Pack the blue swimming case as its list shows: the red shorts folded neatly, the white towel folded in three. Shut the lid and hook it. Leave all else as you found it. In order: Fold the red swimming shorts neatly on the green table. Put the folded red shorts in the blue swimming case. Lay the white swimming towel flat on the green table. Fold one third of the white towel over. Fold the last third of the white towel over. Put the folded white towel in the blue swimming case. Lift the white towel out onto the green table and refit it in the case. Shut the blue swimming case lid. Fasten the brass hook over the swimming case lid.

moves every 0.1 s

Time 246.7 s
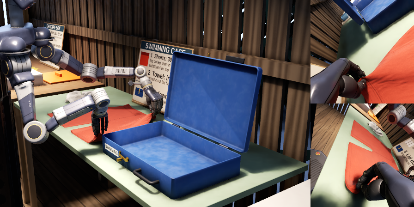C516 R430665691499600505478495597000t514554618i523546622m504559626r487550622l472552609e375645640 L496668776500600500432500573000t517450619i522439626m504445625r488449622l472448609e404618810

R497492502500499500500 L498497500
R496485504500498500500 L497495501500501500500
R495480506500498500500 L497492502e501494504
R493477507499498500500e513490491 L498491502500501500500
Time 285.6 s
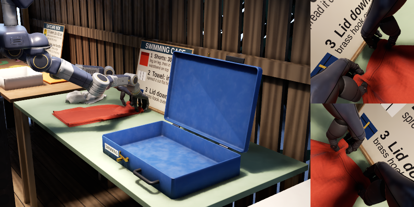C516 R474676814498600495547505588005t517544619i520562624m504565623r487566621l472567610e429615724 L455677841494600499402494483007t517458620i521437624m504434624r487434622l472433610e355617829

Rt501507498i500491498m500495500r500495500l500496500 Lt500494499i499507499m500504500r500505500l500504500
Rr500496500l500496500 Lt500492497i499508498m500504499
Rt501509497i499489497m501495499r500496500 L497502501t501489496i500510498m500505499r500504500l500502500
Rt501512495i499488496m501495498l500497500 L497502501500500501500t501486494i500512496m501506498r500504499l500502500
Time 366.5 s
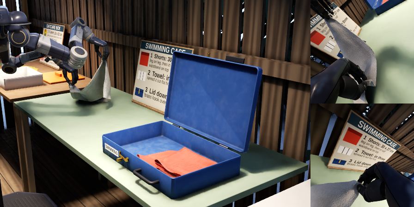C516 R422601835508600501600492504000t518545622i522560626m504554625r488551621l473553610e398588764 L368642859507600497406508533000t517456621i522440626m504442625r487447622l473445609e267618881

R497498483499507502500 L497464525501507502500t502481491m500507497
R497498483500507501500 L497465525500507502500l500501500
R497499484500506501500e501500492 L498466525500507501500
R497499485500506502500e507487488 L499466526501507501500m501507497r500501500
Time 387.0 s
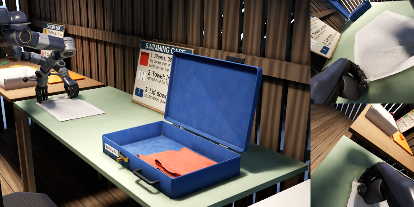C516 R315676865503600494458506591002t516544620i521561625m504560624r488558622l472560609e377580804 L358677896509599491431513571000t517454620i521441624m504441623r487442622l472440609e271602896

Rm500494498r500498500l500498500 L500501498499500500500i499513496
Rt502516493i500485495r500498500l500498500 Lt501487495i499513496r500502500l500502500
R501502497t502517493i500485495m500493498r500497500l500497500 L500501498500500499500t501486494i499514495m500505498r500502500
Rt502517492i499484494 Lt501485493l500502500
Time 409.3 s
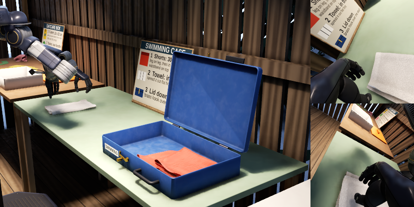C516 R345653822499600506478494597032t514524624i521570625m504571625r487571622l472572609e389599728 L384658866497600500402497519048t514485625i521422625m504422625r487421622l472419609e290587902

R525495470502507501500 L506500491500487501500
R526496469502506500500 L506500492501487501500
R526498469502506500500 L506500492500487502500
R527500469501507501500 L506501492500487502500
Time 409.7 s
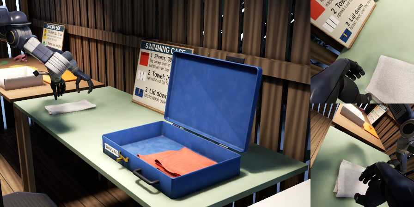C516 R357652809499600509488491599032t514524624i521570625m504571625r487571622l472572609e386587708 L387658862495600500400495499048t514485625i521422625m504422625r487421622l472419609e294590899

R528500469501507501500 L506503492500486502500
R529501470502506500500 L506504491500486501500
R528502471502506500500 L506505491500487501500e515506490
R527502472502506500500 L506506492500488502500
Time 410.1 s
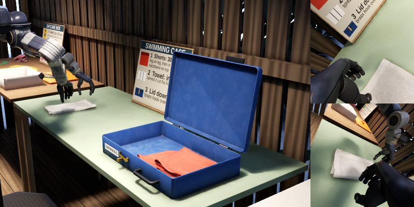C516 R369652798499599512496488599032t514524624i521570625m504571625r487571622l472572609e383569697 L390660859493600498402493481048t514485625i521422625m504422625r487421622l472419609e300594894

R527502473502506499500 L505507493500488502500
R526502474502506499500 L505508492499488502500
R524503475501506500500 L504508492499489501500
R522504477501505500500 L503508493500490501500
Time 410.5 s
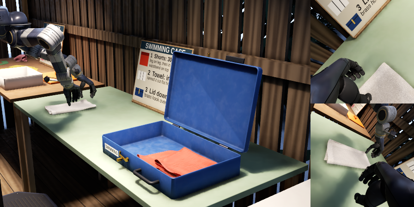C516 R382654785501599515506485599032t514524624i521570625m504571625r487571622l472572609e383554696 L393664855490599496408489462048t514485625i521422625m504422625r487421622l472419609e306597889

R521504480502504500500e500487502 L504507494500491501500
R519504483501504500500e495495495 L503507495500492501500
R516504484501504500500e493500493 L502506495500493501500
R511502488e494501494 L501504496499495501500
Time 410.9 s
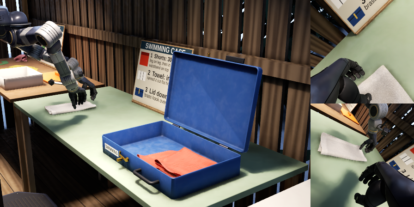C516 R391656777502598517512483598032t514524624i521570625m504571625r487571622l472572609e381550695 L394668853489599494413487452048t514485625i521422625m504422625r487421622l472419609e310599885

R504501495500501499500e498501498
Re501501501 L499500501500499500500
R498499501
hold
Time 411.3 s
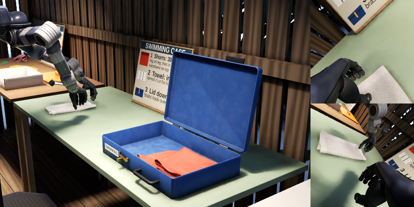C516 R392656777502598517512483598032t514524624i521570625m504571625r487571622l472572609e381550694 L395668853489599494414487450048t514485625i521422625m504422625r487421622l472419609e311599884

hold
hold
R498499501
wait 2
R499499501
hold
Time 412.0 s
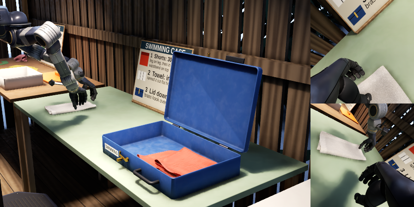C516 R391656777502598517512483598032t514524624i521570625m504571625r487571622l472572609e380550694 L395668853489599494414487450048t514485625i521422625m504422625r487421622l472419609e311599884

hold
L499502500
L499505500
L499508500500499500500
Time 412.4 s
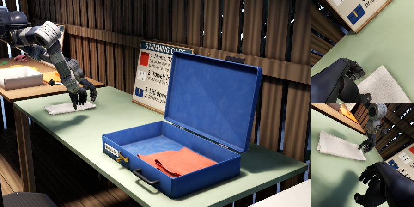C516 R392656777502598517512483598032t514524624i521570625m504571625r487571622l472572609e381550694 L395670853488599494414487450048t514485625i521422625m504422625r487421622l472419609e311599883

L499509499
L499509499500499500500
L499509500500499500500
L500508501500499500500
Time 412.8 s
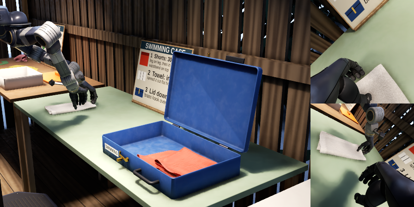C516 R392656777502598517512483598032t514524624i521570625m504571625r487571622l472572609e381550694 L395674852488599493415486449048t514485625i521422625m504422625r487421622l472419609e311601881

L499507500500499500500
L499504499
hold
Lt501500500
Lt502499500
Lt502496500i500503500m500503500r500504500l500503500
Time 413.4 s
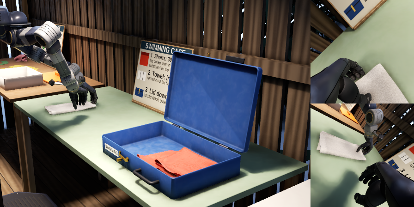C516 R392656777502598517512483598032t514524624i521570625m504571625r487571622l472572609e381550694 L395675852488599493416486448048t514485625i521422625m504422625r487421622l472419609e311602880

L498500500499500500500t502490499i500504500r500506500l500506500
Lt502480497i500509499m500505499
L498500500t503469492i499515497m500508498r500505500l500505500
L498500500500500501500t503471491i499516497m500509498r500505500l500504500e503497501
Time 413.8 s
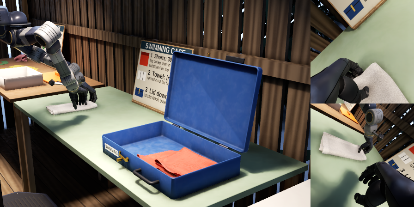C516 R392656777502598517512483598032t514524624i521570625m504571625r487571622l472572609e381550694 L395675852488599492416485448018t516464621i521434624m504429624r487428622l472426609e311602881

L498500500t502479492i500513497m500509498r500506500l500506500e504496501
L498500500499500501500t501489496m500507499r500507500l500506500
L497500499499500501500t501495500m500505500r500506500l500506500
L497499499499500501500t501495499i499508498m500505500r500505500l500505500
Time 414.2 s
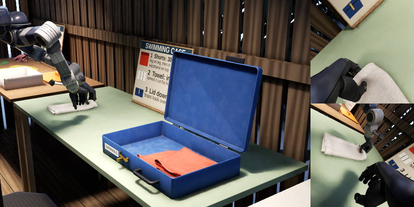C516 R392656777502598517512483598032t514524624i521570625m504571625r487571622l472572609e381550695 L394675852486599491416483448005t517455619i521436624m504435624r487435622l472433609e312601881

L497499499499500502500t501494498i499509498r500504500l500504500
L498500499t501492497i499511497m500506499r500503500l500503500
L498500499499500501500t501488495i500513496m500506498r500503500l500502500
L497500499499500502500t502487494i500513496m500507498l500502500
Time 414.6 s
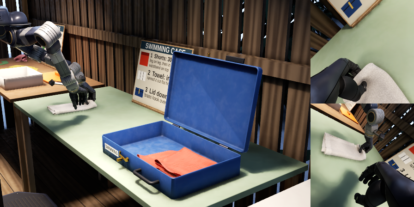C516 R392656777502598517512483598032t514524624i521570625m504571625r487571622l472572609e381550694 L394675851483598490416480449003t516455619i521437624m504437624r487439622l472437609e312601881

L497500500499500502500t502486494i500514496r500502500l500502500
Lt502485494m501507498r500502500
L498501500499499502500i499515495l500502500
L497501499498499502500t502484493i499516495m501507498r500502500l500502500
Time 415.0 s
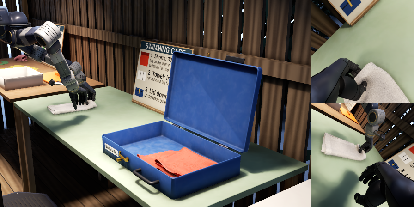C516 R392656777502598517512483598032t514524624i521570625m504571625r487571622l472572609e381550694 L393675851481598489417478449002t517455620i521437625m504438624r487441622l472439609e313601880

L497501499498500502500t502483492m500508497r500502499l500502500
L497501499499501502500
L497501499499500502500i500517494m500508497r500502500l501502500
L497501499499500502500
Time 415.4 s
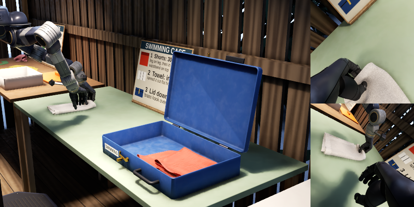C516 R392656777502598517512483598032t514524624i521570625m504571625r487571622l472572609e381550694 L393675851478597486418474449002t517456621i521438625m504440624r487443622l472441609e313600880

L497501499499500502500t502482492i499517494
Lt501481491r500501500l500501500
Lm500508497r500501500
Li499518493r500502500
Lt502481491l500501500
L496496499501500498500m501508497
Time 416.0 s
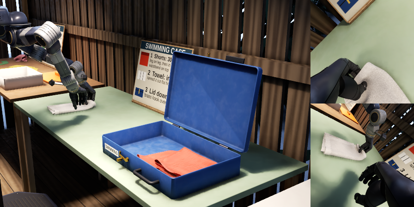C516 R392656777502598517512483598032t514524624i521570625m504571625r487571622l472572609e381550694 L393675850477596486418473449001t516456621i521438625m503440625r487445622l472443609e314600880

L494488498502500496500
L492482497503500495500
L491478496504500494500
L491475496504500493500e494494510
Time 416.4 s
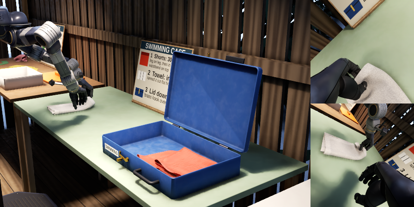C516 R392656777502598517512483598032t514524624i521570625m504571625r487571622l472572609e380550694 L390668849484598490416481448001t517455621i520438626m504441625r487445622l472443609e310600883

L491473496504500493500
L490473495504500493500
L490473495504500493500i500519493
L491475496505500493500
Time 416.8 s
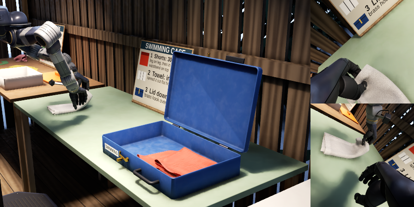C516 R392656777502598517512483598032t514524624i521570625m504571625r487571622l472572609e381550694 L387656847495600497415494448001t517455621i521438626m504440625r487445622l472443609e307598887

L492477496504500493500e499495505
L492480496503500494500t501481490m500509496e499494505
L493483497503500496500
L496490499502500498500
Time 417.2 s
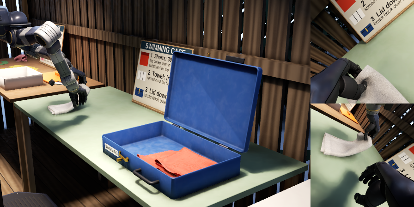C516 R392656777502598517512483598032t514524624i521570625m504571625r487571622l472572609e381550694 L384648846504600502415505447001t518455621i522438626m504441625r487445622l472443609e306596889

hold
L499499500m501508497l500501500
hold
Lr500501500
Lt501480491
L498500501
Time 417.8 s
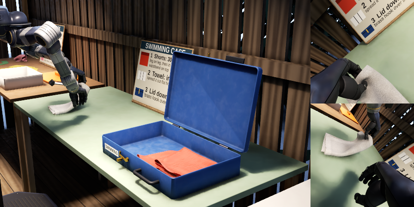C516 R392656777502598517512483598032t514524624i521570625m504571625r487571622l472572609e381550694 L384647846504600503415505447001t518455621i522438626m504441625r487446622l472444609e306596889

hold
Lt501480490i498520493m500509496
Lr500501500l500501500
Li497521492
Lm501510496
Lt501479489i498521492
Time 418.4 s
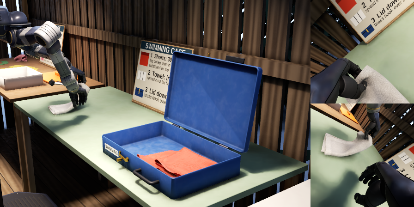C516 R392656777502598517512483598032t514524624i521570625m504571625r487571622l472572609e381550694 L384647846504600503415505448000t517455621i520437626m504442625r487447622l472445609e306596889

hold
Lm500509496
hold
L498499500
L496494499501500498500
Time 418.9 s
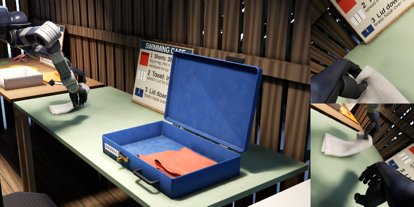C516 R392656777502598517512483598032t514524624i521570625m504571625r487571622l472572609e381550694 L384647846504600503415505448000t518455621i522437626m504442625r487447622l472445609e306596889

L494488498502500496500r500501500
L492483496502499495500
L491480496503499495500
L490477495504499494500e504494501
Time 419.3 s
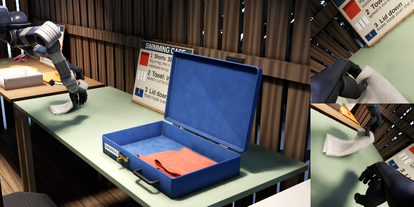C516 R392656777502598517512483598032t514524624i521570625m504571625r487571622l472572609e381550694 L382640844511599507416513447000t518455621i522437626m504442625r487448622l472445609e306596890

L489476494504499494500e505493501
L489475494504499493500e505495500
L489475494505499493500e507495499
L488474494505499493500e508495498
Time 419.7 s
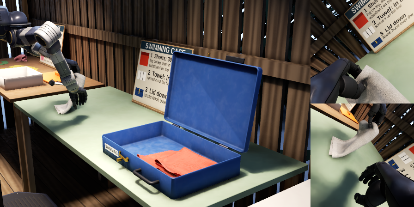C516 R392656777502598517512483598032t514524624i521570625m504571625r487571622l472572609e381550695 L378631842520597513418523447000t518455621i522437627m504442625r487448622l472445609e308593890

L488474494504499493500e509494497
L489475494504499493500i498522492
L490476495504499494500
L490478495504499494500l500501500
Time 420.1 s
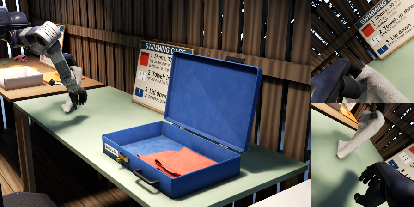C516 R392656777502598517512483598032t514524624i521570625m504571625r487571622l472572609e381550695 L374619840529594520422535448000t518454621i522437627m504442626r487448622l472445609e312591889

L491480495504499494500m501510496
L491482496503499495500
L493485497503499496500e509493496
L495491498
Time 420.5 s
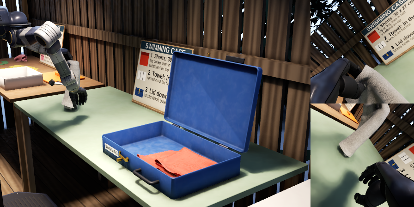C516 R392656777502598517512483598032t514524624i521570625m504571625r487571622l472572609e381550695 L371610838537589525427545449000t518454621i522437627m505442626r487448622l472446609e316589886

hold
hold
hold
hold
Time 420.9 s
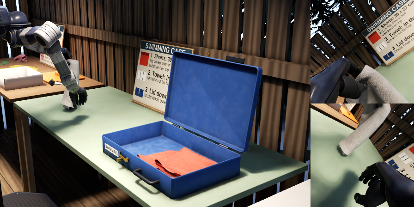C516 R392656777502598517512483598032t514524624i521570625m504571625r487571622l472572609e381550695 L371609837537589526427545449000t518454621i522437627m505442626r487448622l472446609e317588886

hold
R499496500e501497500 L499495500e500495501
R499488500e501489500 L499488500e500488501
R499481500e501482501 L498481500e500482501
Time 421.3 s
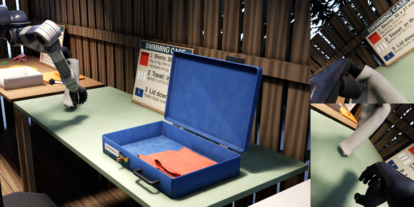C516 R392653777502598517512483598032t514524624i521570625m504571625r487571622l472572609e380548694 L371607837537589526427545449000t518454621i522437627m505442626r487448622l472446609e317586886

R498475500e501476501 L498476500e500479500
R498473500e501474501 L498473500e501477500
R498476500e501476501 L498475500e500477501
R499478501e501479501 L498477500e499478501
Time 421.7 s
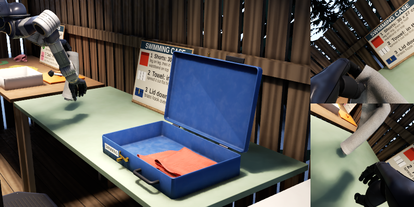C516 R392642777503598517513483598032t514524624i521570625m504571625r487571622l472572609e380537694 L371596837537589526427545449000t518454621i522437627m505442626r487448622l472446609e317576886

R499478501e501479501 L499478501e499478501
R499479500e501479501 L499479501e499479501
R498484500e501484501 L498484500e498481501
R498491500e501492500 L498492500e498488501
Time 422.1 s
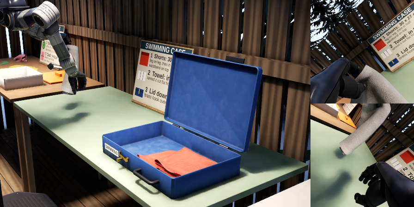C516 R392634777502598517512483598032t514524624i521570625m504571625r487571622l472572609e380528694 L371587837537589526427545449000t518454621i522437627m505442626r487448622l472446609e317567886

hold
hold
hold
hold
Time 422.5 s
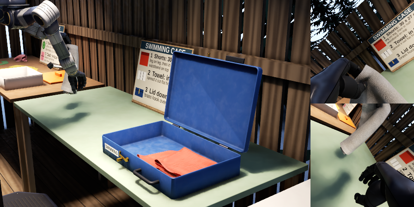C516 R392633777502598517513483598032t514524624i521570625m504571625r487571622l472572609e380528694 L371587838537589526427545449000t518454621i522437627m505442626r487448622l472446609e317566886

hold
hold
hold
L498499500
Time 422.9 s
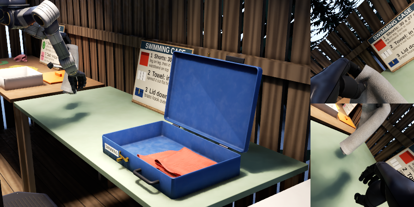C516 R392633777502598517512483598032t514524624i521570625m504571625r487571622l472572609e380528694 L371587837537589526427545449000t518454621i522437627m505442626r487448622l472446609e317566886

hold
hold
hold
hold
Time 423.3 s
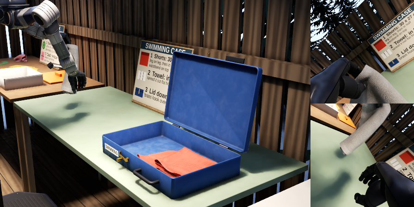C516 R392633777502598517512483598032t514524624i521570625m504571625r487571622l472572609e380528694 L371587837537589526427545449000t518454621i522437627m505442626r487448622l472446609e317566886

hold
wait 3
B500499500
B499495500
B498491500
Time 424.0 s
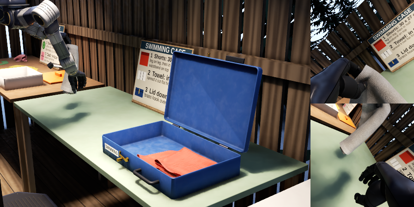C516 R392633776503599517512483598032t514524624i521570625m504571625r487571622l472572609e381528694 L371587837537589526427545449000t518454621i522437627m505442626r487448622l472446609e317566885

B496486500
B495481500
B494476500
B493473500
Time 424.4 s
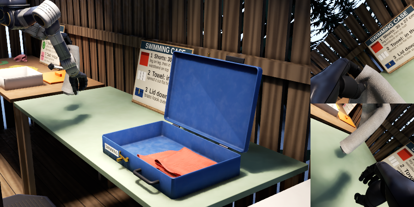C516 R395633767503599517512483598032t514524624i521570625m504571625r487571622l472572609e384528686 L374587828537589526427545449000t518454621i522437627m505442626r487448622l472446609e320566878

B492469500
B491465500
B490461500
B489457500
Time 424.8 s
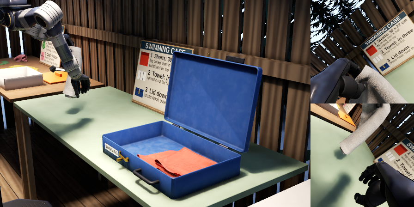C516 R401633752503599517512483598032t514524624i521570625m504571625r487571622l472572609e389528671 L380587812537589526427545449000t518454621i522437627m505442626r487448622l472446609e326566863

B489454500
B488451501
B487448501
B486445500
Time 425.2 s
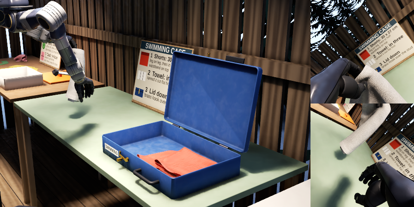C516 R410633730502598517512483598032t514524624i521570625m504571625r487571622l472572609e397528650 L389587791537589526427545449000t518454621i522437627m505442626r487448622l472446609e334566842

B486443500
B485442500
B485440500
B484438500
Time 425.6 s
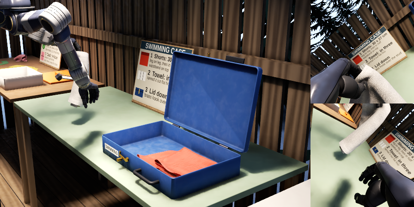C516 R418633708502598517512483598032t514524624i521570625m504571625r487571622l472572609e407528625 L397587769537589526427545449000t518454621i522437627m505442626r487448622l472446609e343566817

B484437500
B484437500
B484436500
B484436500
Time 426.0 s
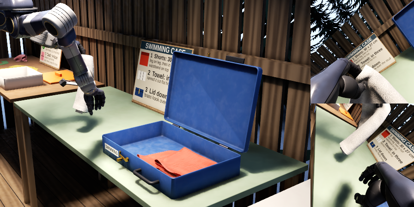C516 R430633677502598517512483598032t514524624i521570625m504571625r487571622l472572609e417528598 L409587738537589526427545449000t518454621i522437627m505442626r487448622l472446609e354566790

B484436501
B484437501
B484438500
B485440500
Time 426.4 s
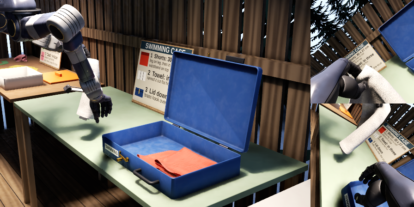C516 R440633650502598517512483598032t514524624i521570625m504571625r487571622l472572609e428528571 L419587711537589526427545449000t518454621i522437627m505442626r487448622l472446609e364566763

B486441500
B486443500
B486445500
B487448500
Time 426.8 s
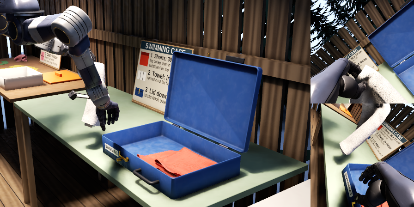C516 R450633626502598517512483598032t514524624i521570625m504571625r487571622l472572609e438528547 L429587687537589526427545449000t518454621i522437627m505442626r487448622l472446609e373566738

B487451500
B488454500
B489457501
B490460501
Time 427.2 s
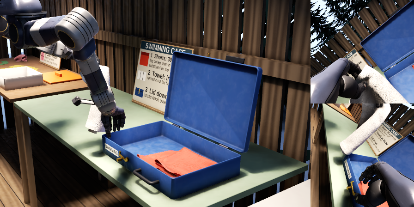C516 R457633607502598517512483598032t514524624i521570625m504571625r487571622l472572609e445528527 L436587668537589526427545449000t518454621i522437627m505442626r487448622l472446609e381566719

B491464500
B492468500
B493472500
B494477500
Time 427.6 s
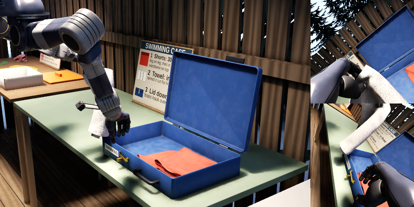C516 R462633594502598517512483598032t514524624i521570625m504571625r487571622l472572609e451528513 L441587655537589526427545449000t518454621i523437627m505442626r487448622l472446609e386566705

B495481500
B497485500
B498490500
B499495500
